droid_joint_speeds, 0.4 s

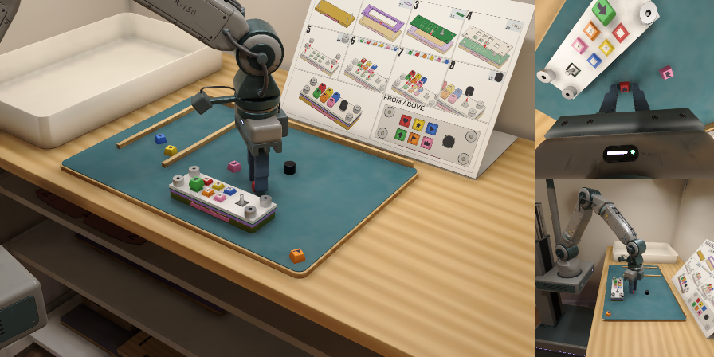R joints 17 28 -13 100 7 53 -6, 517 -227 811, 0 0 -100, 45 89 0, 26. Torso joints 345. Camera -167 -991 1428, 58 63 -52, 73 -68 0

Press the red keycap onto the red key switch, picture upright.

[0.00, 0.03, 0.00, 0.01, 0.01, -0.04, 0.00, 0.76, 0.000]
